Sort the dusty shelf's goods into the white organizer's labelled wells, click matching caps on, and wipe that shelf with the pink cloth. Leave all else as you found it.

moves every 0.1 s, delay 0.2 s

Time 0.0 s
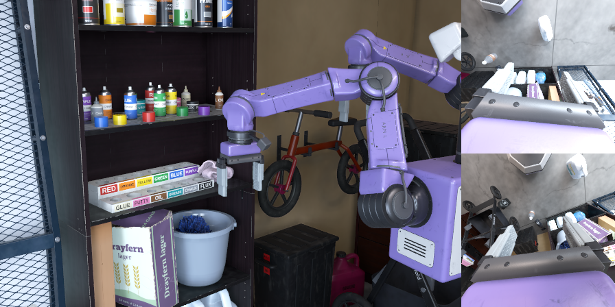C513 R595559633500600500412500452094e672536629 L506597571500600500412500452094e588526560

hold
B503500502
B510500507
B520500515
B531501523
L498502502 B542501531
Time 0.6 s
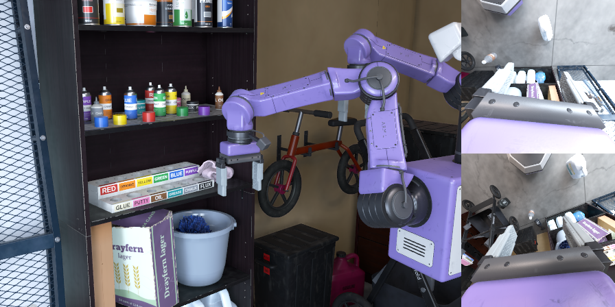C513 R594558634500600500413500451094e671536630 L505596571500600500413500451094e587526560

B551502537
R498501501 L498501500 B558502541
B564503546
B569503549
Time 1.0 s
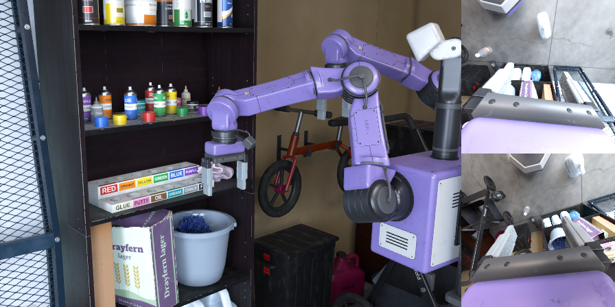C513 R576559644500600500418500443094e657536645 L494597573500600500418500443094e578526568

R498500500 B573504553
Re501497497 B574504553
B575504553
B573503551
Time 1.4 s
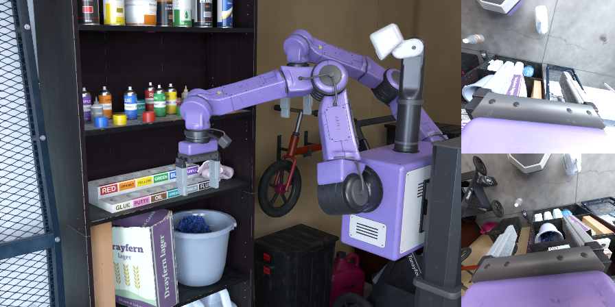C513 R544559657500600500428500431094e620536672 L474597574500600500428500431094e556526584

B570503549
B564503547
B558503543
B551502537
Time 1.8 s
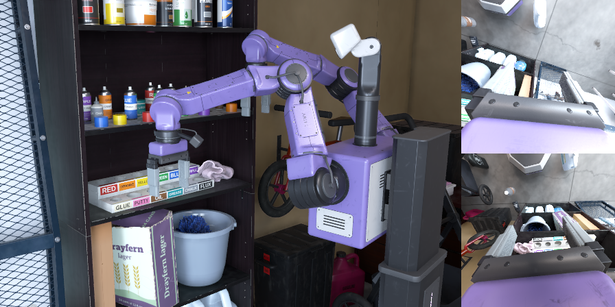C513 R514559665500600500438500422094e587536690 L456597573500600500438500422094e536526594

B543502529
L502499500 B533501522
R503499500 B522501515
Re499503503 L502499501 B511501507
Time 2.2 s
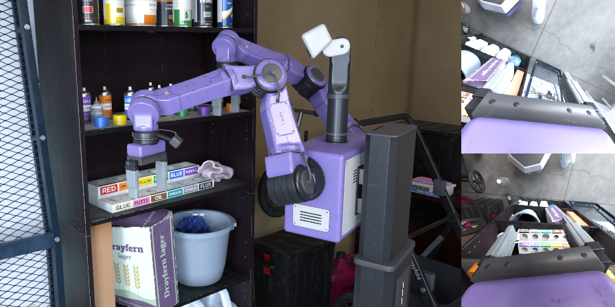C513 R493559667500600500445500416094e565535699 L445597571500600500445500416094e523525598

L502498500
hold
hold
hold
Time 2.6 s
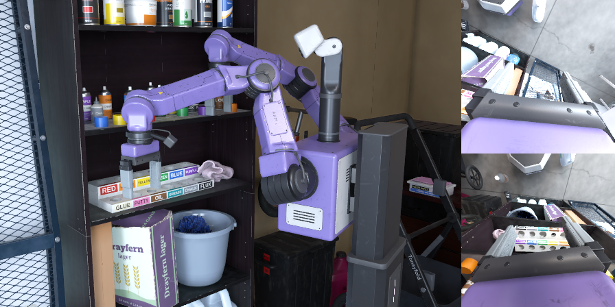C513 R491559668500600500446500416094e561536701 L443597571500600500446500416094e520526600

R499501501
hold
hold
B500500500
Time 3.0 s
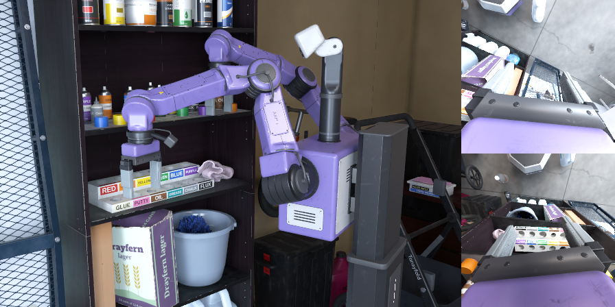C513 R491559668500600500446500416094e561536701 L443597571500600500446500416094e520526599

R500497500 L500497500
R500491500e500491500 L500491500e500491500
R500481500e500482499 L500481500e500482500
R501472500e500474499 L501472500e501474500
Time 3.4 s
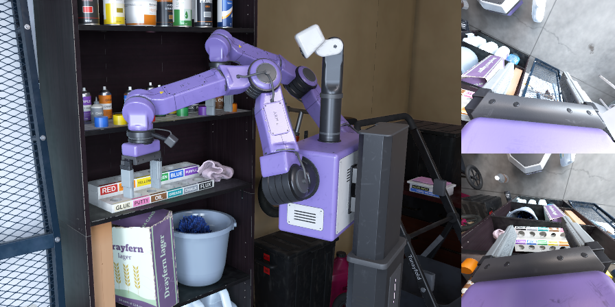C513 R491558667500600500446500416094e561536701 L443596571500600500446500416094e520526599

R501468500e503470495 L501468500e501473499
R500470500e502470496 L500470500e501473499
R500471500e502470498 L500471500e500473499
R499473500e500473500 L500474500e500473500
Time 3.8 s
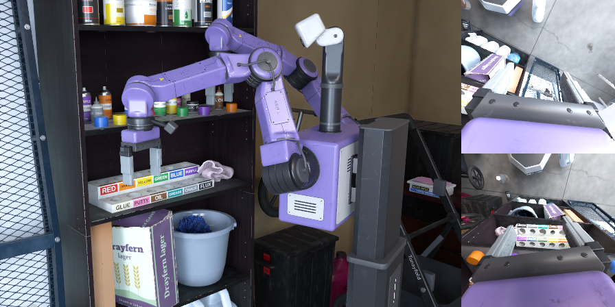C513 R491549668500600500446500416094e561528700 L443587571500600500446500416094e521518599

R500473500e499474501 L500473500e500473500
R500477500e497477504 L500477500e499474501
R501484500e498482506 L500484500e498479501
hold
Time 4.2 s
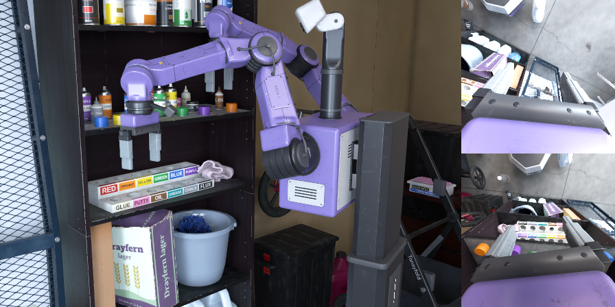C513 R491538667500600500446500416094e562516700 L443576571500600500446500416094e521506599

hold
hold
L500499500
R500499500
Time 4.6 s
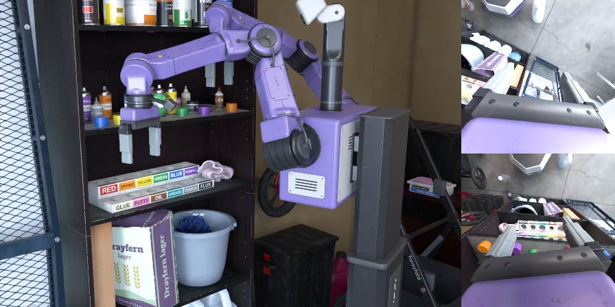C513 R491536668500600500446500416094e561514701 L443575571500600500446500416094e520503599

hold
R500500501501501501500 L498502501500501501500
R499500502503502504500 L493507503500504504500
R498500505506505508500 L485516507500508508500
R496500508510508514500 L477526513500513513500
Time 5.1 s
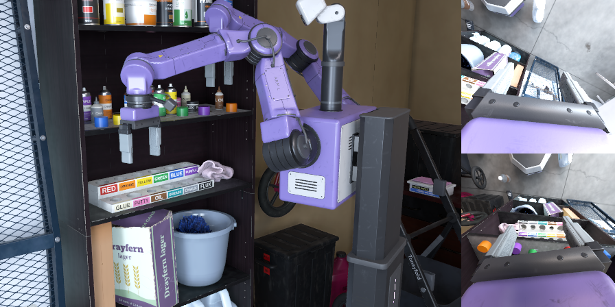C513 R491536668500600500446500416094e562514701 L443575571499600500446500416094e520503599

R494500510511511520500 L469535521501515518500
R492501512511513525500 L463541529502514524500e495503505
R490500513509515529500 L460542536504511527500e494502502
R489499514505516532500 L462540541505506528500e493501497
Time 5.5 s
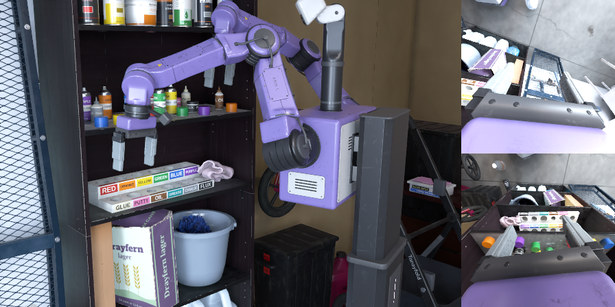C513 R490537670482598513438499422094e566513707 L434584576483599502435491425094e519504600

R489497513501517535500 L466534546507501526500e490498489
R490496512497516535500 L472529550510496523500e487497481
R491496511493516535500 L479523554514492517500
R492496510490515534500 L488520556518488510500
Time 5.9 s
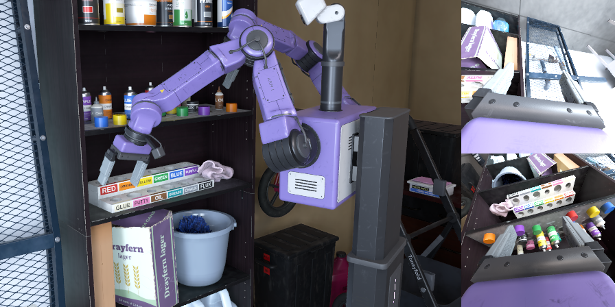C513 R486536675450583525428477435094e573516717 L421598590454588510435474428094e515504598

R492496509487514533500 L495516556523486503500
R493496509486512530500e508520524 L502512554527484497500
R495496508485511527500e506520521 L506506549531483492500
R496496507485510524500 L509502544533483488500e470510437
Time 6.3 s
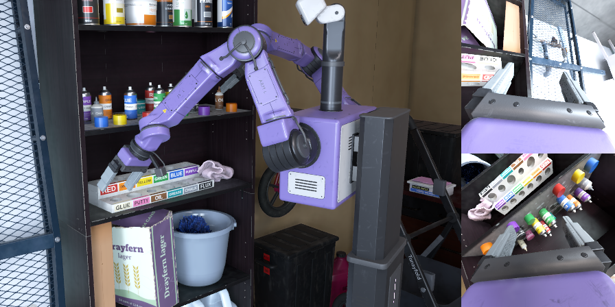C513 R483535679425560528435441452094e577522727 L417605610442579521449485415094e507504585

R497496507485509522500 L509497539533484486500e471516436
R498496507485508520500 L510493536533484485500e472523434
R498497507485508518500 L510489533533485484500e475527439
R499498507485507517500 L511486531533485483500e479530444
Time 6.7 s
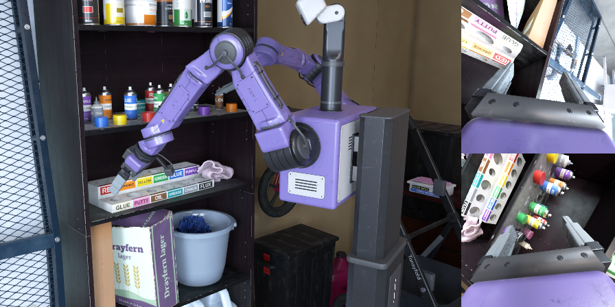C513 R482534681414543528450419470094e578527731 L419606623446576537466520408094e499506570

R499498508484507517500 L511482529532486482500e482532450
R500498508483507517500 L512479527531486481500
R500497509482508517500 L514475526530486480500
R501497509481509518500 L515472525530486480500
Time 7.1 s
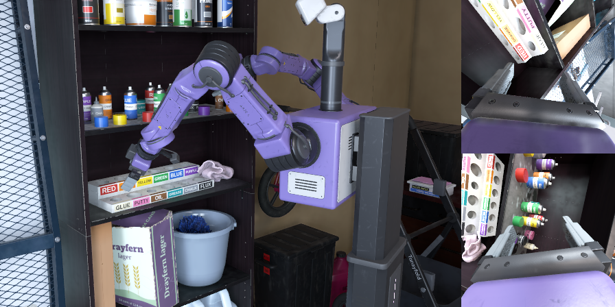C513 R481533684408527530470405493094e579533735 L424601636453567558495563423094e490519546

R502498509479509518500 L516467523529486480500
R502498509477509519500 L516463521529486480500
R502498510475509519500 L516458518528486479500e494541472
R503498511474509519500 L515454516528485479500e492545477
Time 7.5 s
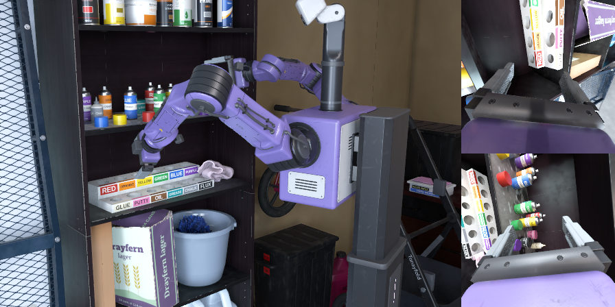C513 R481532687407516534489402515094e579535737 L428593644456556570521582447094e487529536

R503499511473509519500 L512452513527485479500e494538482
R504499511473509519500 L509450511527485479500
R504499510472509518500 L507450510527486479500
R504499510472509517500e491507500 L506450510527487478500
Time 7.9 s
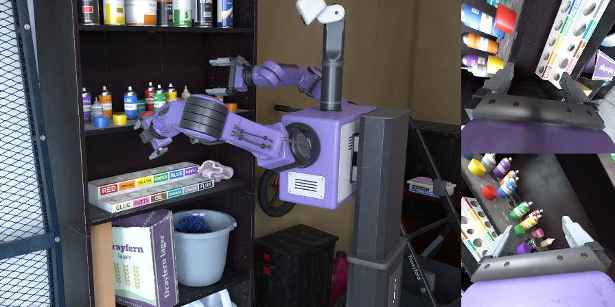C513 R482531690409506540514412545094e578538738 L433577649455542579550585483094e485543527

R505500510472509517500e490507499 L505451510528488478500
R504501510472509516500 L504453510528489477500
R504501510472509516500 L504454510528490476500
R504501510472508515500 L504455510527491475500
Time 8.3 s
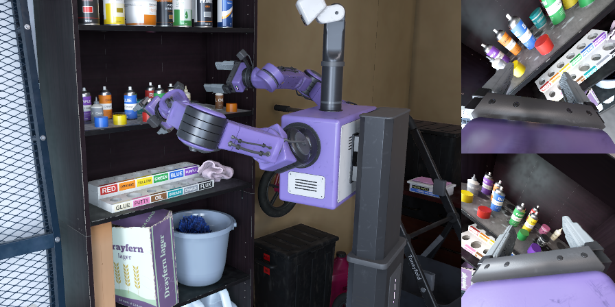C513 R484531694413502550540441570094e574542738 L436557653450526583572565523094e484546527

R505501509474508515500 L505457510527492475500
R505502508476507514500 L504460508525493476500
R504502507479507512500 L504465506523494479500
R503501505483505509500 L503473503518496484500
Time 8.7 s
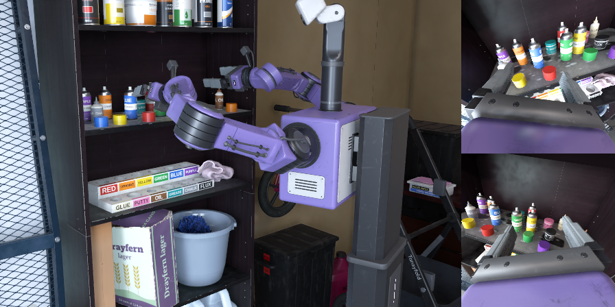C513 R485532698418504558555476580094e572543737 L437542657447514584583529547094e482545529

R502500504488504506500 L502482502512497489500
L501490500507498494500
R501500501497501502500 L500495500503499497500
hold
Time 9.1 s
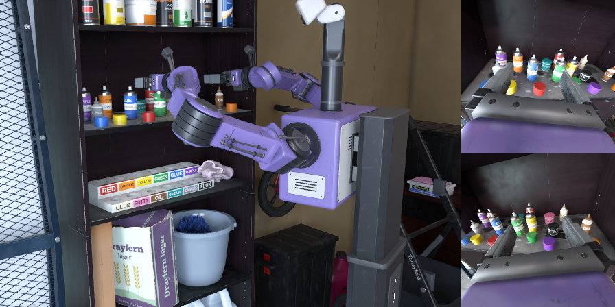C513 R486532699421507561561497579094e571543737 L438533658445508583584504555094e481544531

hold
hold
R491504499501501500460
R480508498501502500460
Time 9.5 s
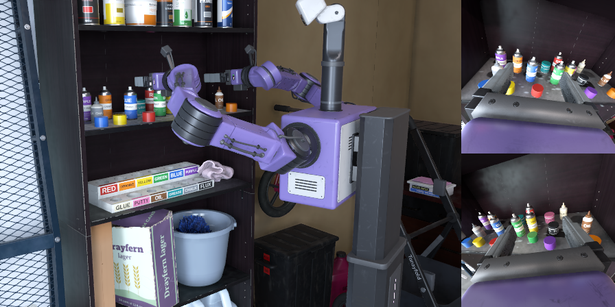C513 R487532700421507562562501579094e571543737 L438532658445507583583500555094e481544531

R465515495501502501474
R454519494502503502500
R446524492502503502500e461515479
R443525492502503502500e459519475
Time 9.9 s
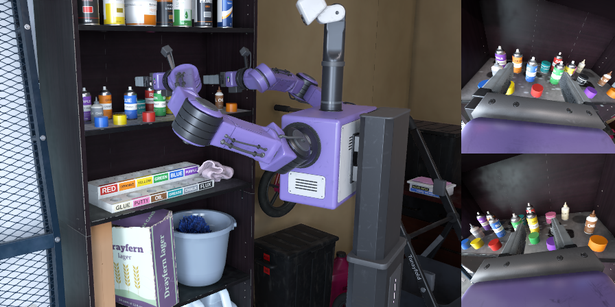C513 R479535699423506563563500577053e564544733 L438532658445507583583500556094e481544531

R444525492502503502500
R448523493502503503500
R457519494502502502500
R468514495501501502500
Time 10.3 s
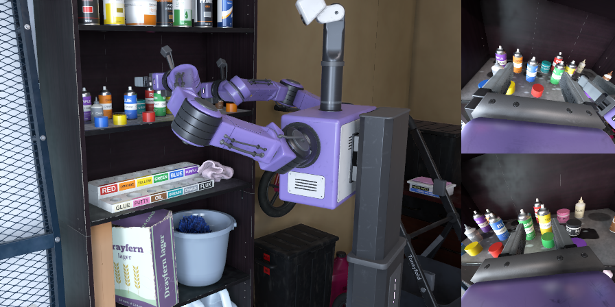C513 R461543697425503566566500575053e553549727 L438532658445507583583500556094e481544531

R481508497
R490504499500500501500
hold
R499500500
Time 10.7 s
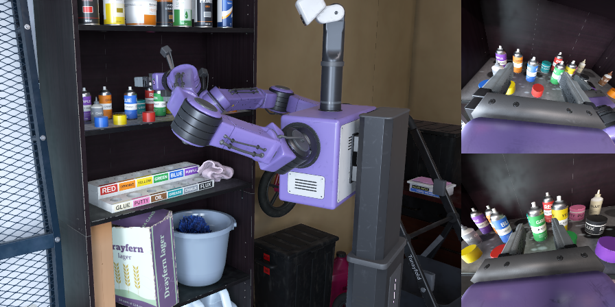C513 R448548695427501569569500573053e545554719 L438532658445507583583500556094e481544531

hold
hold
R492501507
R484503515
R474504524
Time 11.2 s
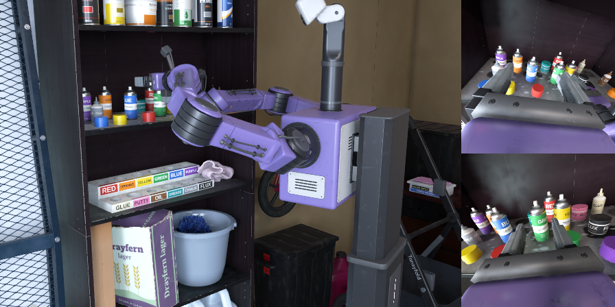C513 R447549695427500568568500573053e544554719 L438532658445507583583500555094e481544531

R469504528 L500500501
R470502527
R475502523
R484500515
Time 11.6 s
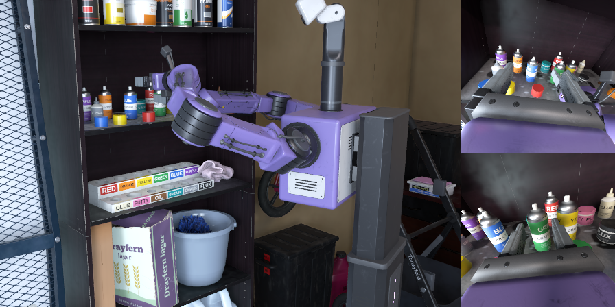C513 R438550703427500569569500573053e543558718 L438532658445507583583500555094e481544531

R491500509
R496499504
R499500501501500500500
hold
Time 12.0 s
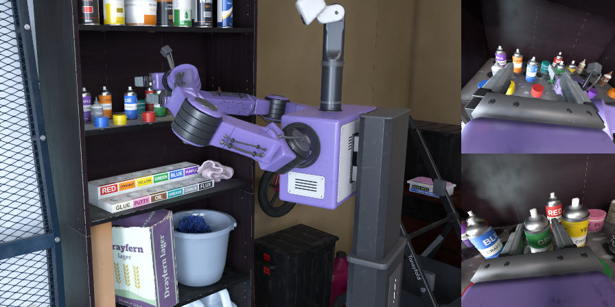C513 R433550708427500569569500573053e542561717 L438532658445507583583500555094e481544531

R500500500
hold
hold
R501500500500500500460 L500500500500500500460
R501500500500500500460 L500500500500500500460
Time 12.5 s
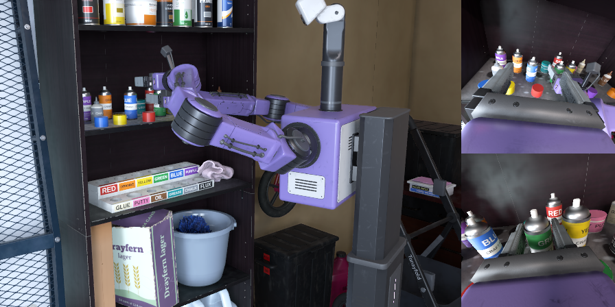C513 R432550709427500569569500573053e542561717 L438532658445507583583500555094e481544531

R500500500500500500460 L500500500500500500460
R500500500500500500490
R500500500500500500490
R500500500500500500490
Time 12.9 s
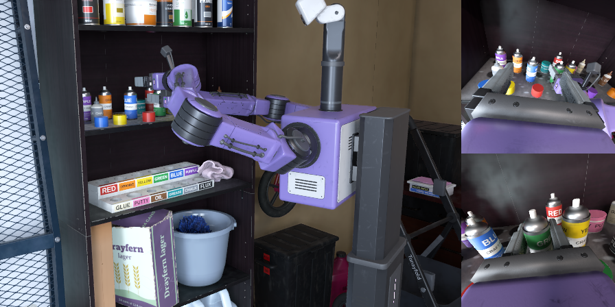C513 R432550708427500569569500573045e542561717 L438532658445507583583500555094e481544531

L500500500500500500489
hold
R501499500
R503496498 L500499501
R508492495 L500499502
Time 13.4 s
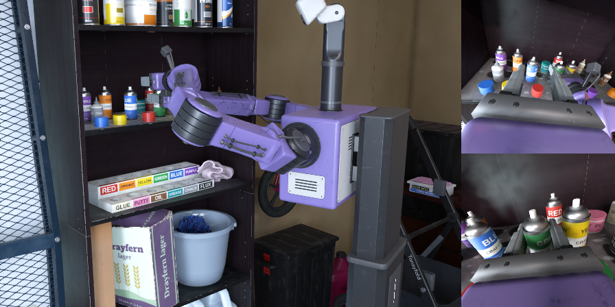C513 R432550708427500569569500573045e542561717 L438532658445507583583500555053e481544531

R519490488500499500500e507493508 L499497505500501500500
R532490479499498499500e511489512 L498496508499502500500
R544491471499498499500e513485513 L497496513499503499500
R550491465498498498500 L497497517499503499500
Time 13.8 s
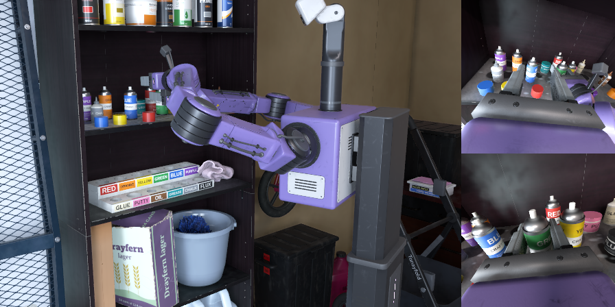C513 R438548705426500568568500574045e544559719 L437531659446507584584500555053e481543532

R550494460498499498500 L500501520499503499500
R547501459497500497500 L503504522498503499500
R538517463498502498500 L507507524498503499500
R528533470499502498500 L509510526499503499500
